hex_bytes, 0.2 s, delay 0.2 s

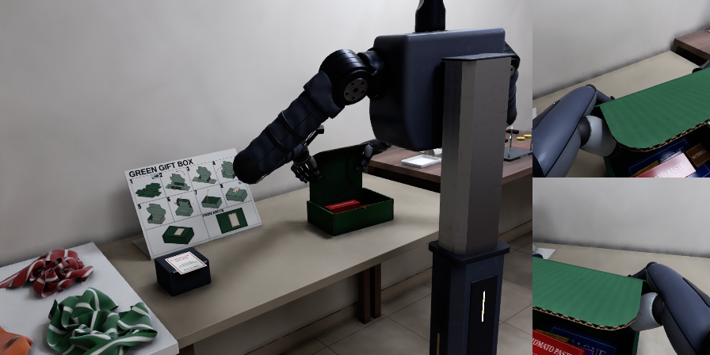R 299 490 1713, -53 82 -23, -41 -1 91, 2, tips 15 40 123, 21 57 125, 5 58 123, -12 59 121, -28 58 109. L 150 492 1639, 54 82 20, 35 0 -94, 4, tips 16 -40 121, 20 -59 123, 4 -59 123, -12 -61 122, -27 -63 109. Base. Camera 658, -2 28 96, 100 7 0

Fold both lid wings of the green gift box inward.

800800800800800800FFF8008008008008008008008008008008008008008008008047ED80A8278047D3FF18017E27F17FE8107F67FF81E7F780081780080081C800800800800
